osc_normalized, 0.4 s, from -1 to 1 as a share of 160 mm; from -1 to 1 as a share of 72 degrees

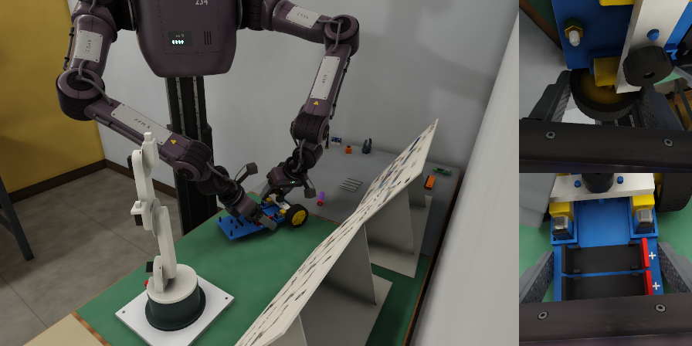R 417 105 22, -10 67 -74, 99 16 0, 99. L 344 172 38, -50 -25 -83, 15 -97 20, 64. Base. Camera 1122 -178 546, -83 32 -45, 36 93 0

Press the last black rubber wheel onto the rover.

[0.002, 0.002, -0.001, -0.001, 0.002, -0.001, -1.00, 0.002, -0.003, 0.000, -0.001, -0.001, 0.001, -0.34, 0.000, 0.000, 0.000]
